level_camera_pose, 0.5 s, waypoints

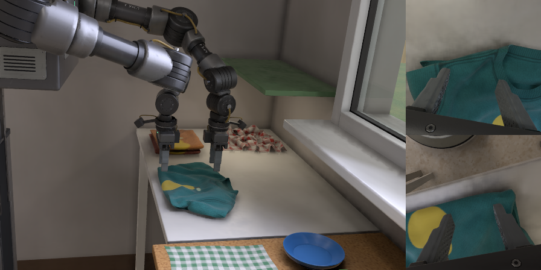R -81 588 1401, 0 100 0, -18 0 98, 52. L 86 589 1437, -1 100 -1, 17 -1 -99, 60. Base. Camera 1386, 3 32 95, 100 -8 0
R480647600500600500482500598052 L521647609499600499517499401060 B500500500

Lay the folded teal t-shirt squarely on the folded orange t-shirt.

R479655601500600500483500599052 L521656609499600499517499401060
